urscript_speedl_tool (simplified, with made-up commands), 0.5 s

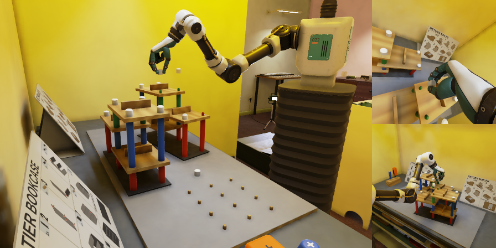R -106 96 1069, 1 100 0, -100 1 3, 11, tips 16 34 124, 26 59 126, 7 61 125, -10 41 57, -21 41 52. Base. Camera 450, 0 30 96, 100 -1 0

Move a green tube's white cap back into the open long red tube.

speedl(in_tool([-0.003, -0.003, -0.003, 0.00, 0.00, 0.00]), a=5)
rq_move(228)
set_thumb([-0.006, -0.063, 0.031])
set_index([0.011, 0.036, 0.014])
set_middle([0.002, 0.028, 0.015])
set_ring([-0.001, -0.001, 0.002])
set_little([-0.002, 0.001, -0.001])
set_base([0.000, 0.000, 0.000])
